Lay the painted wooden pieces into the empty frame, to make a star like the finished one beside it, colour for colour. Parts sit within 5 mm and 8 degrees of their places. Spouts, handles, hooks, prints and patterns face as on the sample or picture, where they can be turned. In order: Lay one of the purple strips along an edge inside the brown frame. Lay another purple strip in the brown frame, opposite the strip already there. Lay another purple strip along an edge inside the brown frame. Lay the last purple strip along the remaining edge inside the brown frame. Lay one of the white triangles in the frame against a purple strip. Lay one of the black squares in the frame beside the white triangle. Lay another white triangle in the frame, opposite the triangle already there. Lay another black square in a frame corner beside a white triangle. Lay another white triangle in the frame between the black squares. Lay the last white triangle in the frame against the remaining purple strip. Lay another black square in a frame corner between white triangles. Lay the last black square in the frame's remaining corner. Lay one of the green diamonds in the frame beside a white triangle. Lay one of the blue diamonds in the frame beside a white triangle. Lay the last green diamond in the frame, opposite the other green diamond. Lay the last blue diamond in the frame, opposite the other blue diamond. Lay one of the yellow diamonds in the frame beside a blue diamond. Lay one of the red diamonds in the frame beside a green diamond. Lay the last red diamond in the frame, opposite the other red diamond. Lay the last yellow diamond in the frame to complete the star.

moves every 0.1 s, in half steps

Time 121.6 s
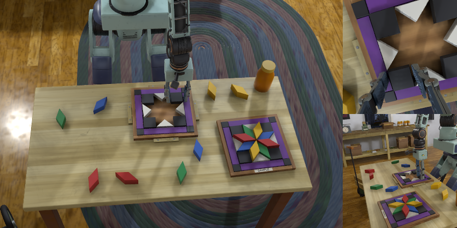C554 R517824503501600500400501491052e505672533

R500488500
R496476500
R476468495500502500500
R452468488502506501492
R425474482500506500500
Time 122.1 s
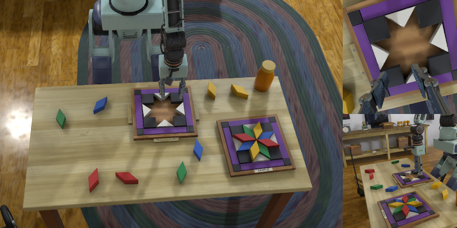C554 R510817501501600501400501493047e500668537

R406484479499506502500
R393490478499506502500e451492487
R394496476502506501500e451496483
R392500475502506501500
R394500476499506502500
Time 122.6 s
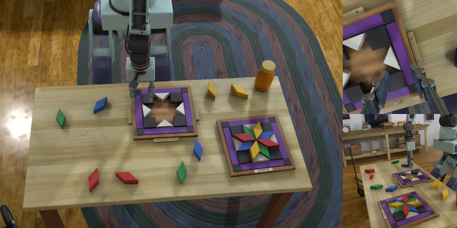C554 R482815495501600501400501499044e485665533

R396500477499506502500
R396500477499506502500
R396500477499506502500
R395500478501506503500
R396500477501506503500
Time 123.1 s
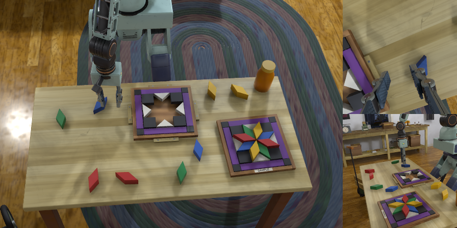C554 R454815489501600501400501505044e470667528

R394500476499506502500
R396498477499506502500
R396500477499506502500
R394502476499506502500
R398506477499506502500
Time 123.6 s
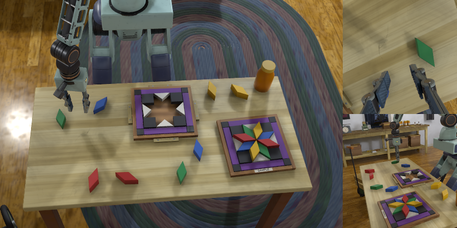C554 R426815483501600501401501510044e455672524

R409508481499506502500
R430512484499506502500
R454516489
R474516494500504500500
R490510497
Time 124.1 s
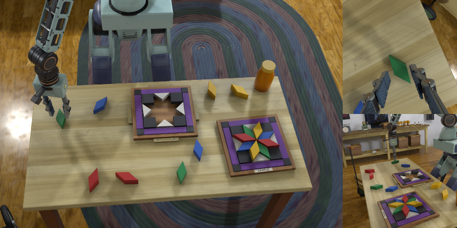C554 R412819480501600501401501514044e446678520

hold
R502500501499500502500
hold
R500500500
hold
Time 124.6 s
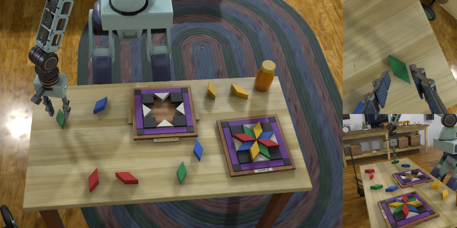C554 R412819480500600501401500514044e446678520

R500512500
R500522500
R500522500
R500516500
R500510500
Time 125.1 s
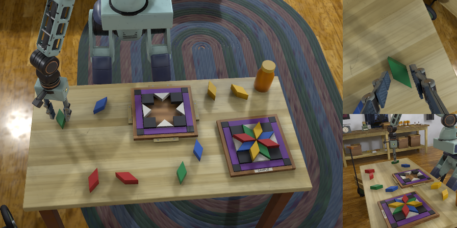C554 R412824480500600501401500514044e445681518

hold
R500500500
R500500500500500500483
hold
hold
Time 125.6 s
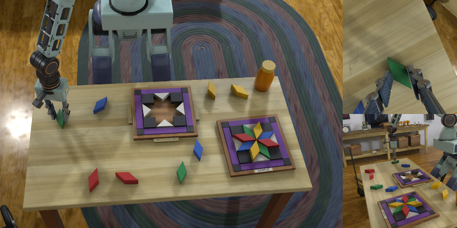C554 R412824480500600501401500514034e444681518

hold
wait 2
R500498500500500500494
R500488500
R504476502
R515460505500498500500
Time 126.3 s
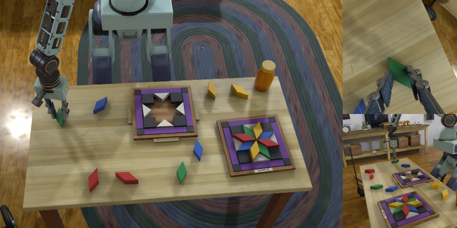C554 R412821480500600500401500514031e445680519

R531452508500494500500
R560456513502494501500
R584466518502494501500
R600478523500492500500
R601488524501492498500
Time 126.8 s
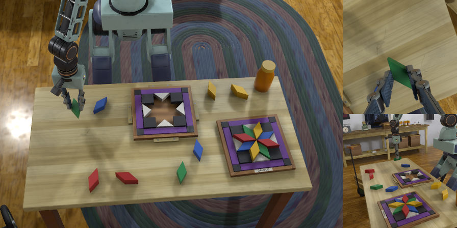C554 R430811484499600500400499509031e457669527

R601496524501494498500
R602500523501494498500
R601502524501494498500
R600500523501494498500
R600500523500494500500
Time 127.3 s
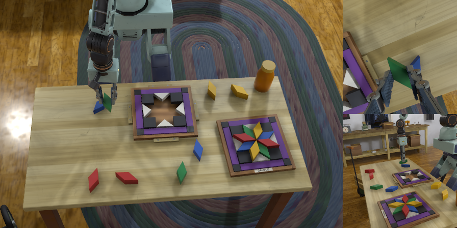C554 R454811490500600500400499504031e470664532

R602500523500492500500
R604502523501492498500
R601502524501494498500
R600504523501494498500e555500515
R597508524501494498500
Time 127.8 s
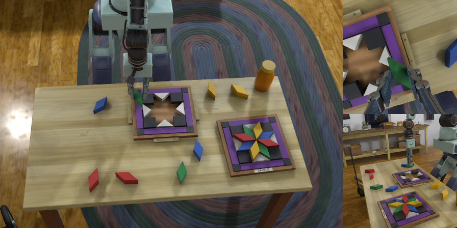C554 R484811497499600500400499497031e485663537

R584514520501494498500
R566518514501494498500
R544522510501494498500
R522520506500494500500
R508512502
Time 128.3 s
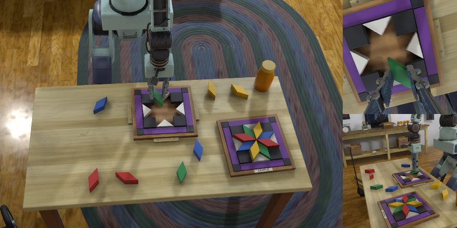C554 R499816501499600501400499491031e494666536

R502504501
hold
hold
hold
R499504497
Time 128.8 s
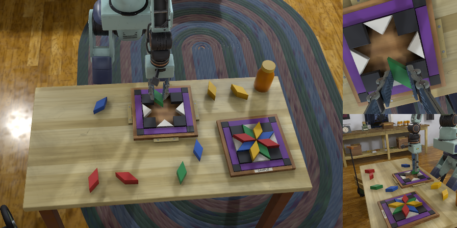C554 R500817501499600501400499491031e494666536

R500508496
R499510497
R500510500
R500510500
R500510500
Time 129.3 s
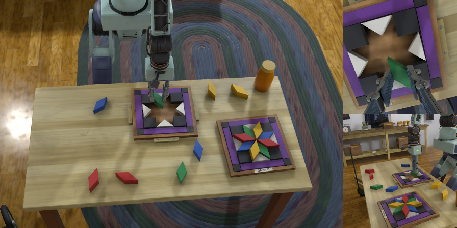C554 R500819500499600501400499491031e495668533

R500510500
R500510500
R501510498
R500508500
R500504500
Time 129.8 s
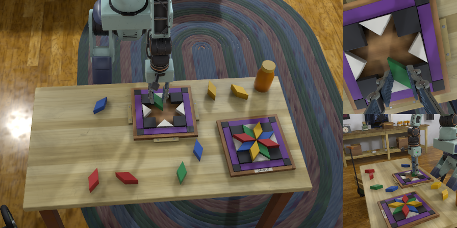C554 R500822500499600501400499491031e495670531

hold
hold
R500502500498502499510
R500502500498502499508
R500502500500500500500
hold
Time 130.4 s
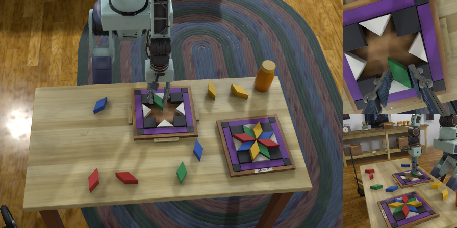C554 R500822500500600500400500491039e495670531

R500494500
R500484500
R487476500500502500500
R468472498500506500500
R444476496500510500506
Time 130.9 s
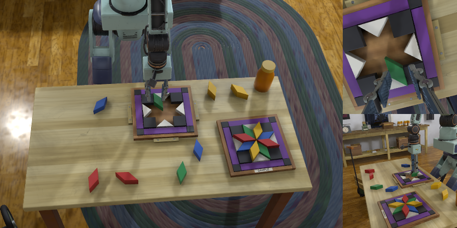C554 R497818500500600500400500493039e492667534

R423484494500512500500
R408492493500512500500
R406496493500510500500
R406498493502510501500
R406500493502512501500
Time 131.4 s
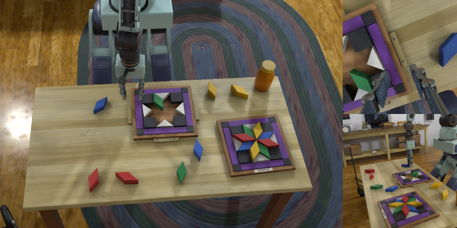C554 R476815499500600500400500502045e478664533

R408502493499512502500
R405504494499510502500
R416508495500510500500
R427512494500512500500
R449514495501510503500
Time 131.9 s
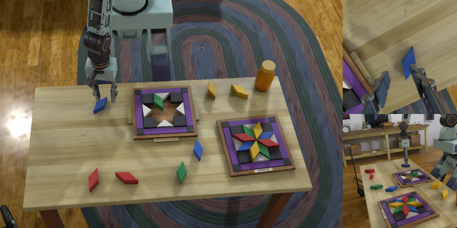C554 R450817497501600501401501514045e464666530

R470514497501508503500
R485512499
hold
R500502500
hold
